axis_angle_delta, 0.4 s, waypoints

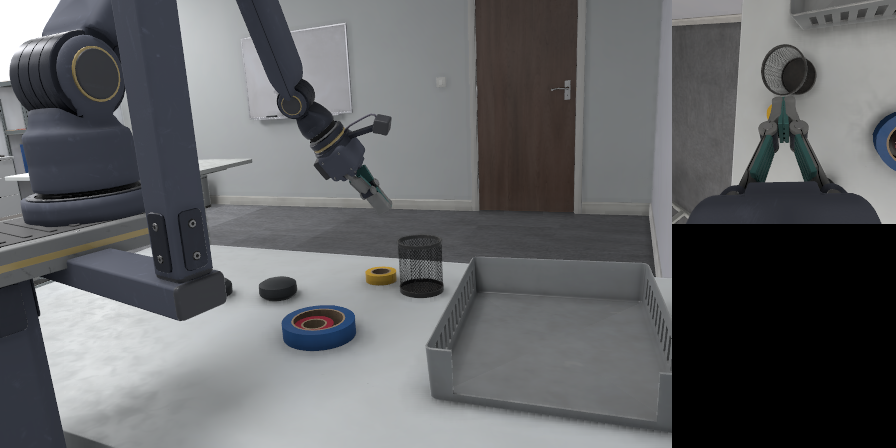R 586 -44 168, 48 -33 -81, -87 -34 -37, 0. Camera -168 -562 349, 75 62 -23, 62 -78 -8

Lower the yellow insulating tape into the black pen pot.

position: 3.7 3.9 -5.1; rotation: -0.55 0.31 0.78 25.9; gripper: 2.9
